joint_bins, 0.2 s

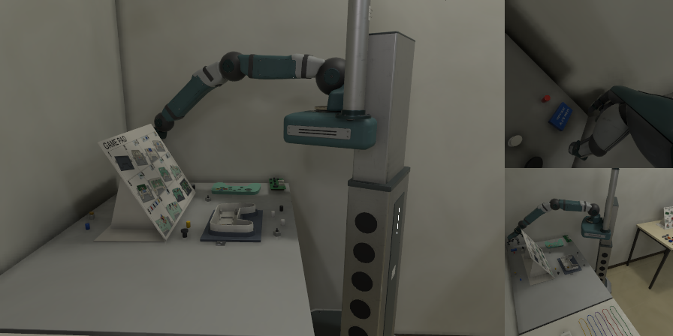R joints -12 77 52 12 -17, 795 161 837, 8 -16 -98, 90 43 0, 44, tips 16 6 124, 15 87 125, 6 44 74. Torso joints 717. Base. Camera -352 1077 1178, 54 -81 -23, -83 -55 -1

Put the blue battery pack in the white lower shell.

123 137 119 128 127 116 128 128 128 128 128 128 128 128 128 128 128 128 128
